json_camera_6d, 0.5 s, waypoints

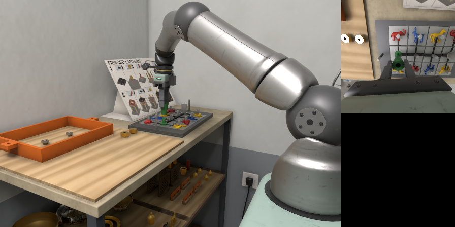R -27 -41 1109, -2 97 23, 35 -21 91, 32. Base. Camera 328, 1 -97 -24
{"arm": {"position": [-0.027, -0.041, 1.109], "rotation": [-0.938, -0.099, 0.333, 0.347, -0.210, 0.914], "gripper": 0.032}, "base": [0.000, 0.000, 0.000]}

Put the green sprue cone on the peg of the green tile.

{"arm": {"position": [-0.027, -0.036, 1.109], "rotation": [-0.938, -0.100, 0.332, 0.346, -0.211, 0.914], "gripper": 0.022}, "base": [0.000, 0.000, 0.000]}
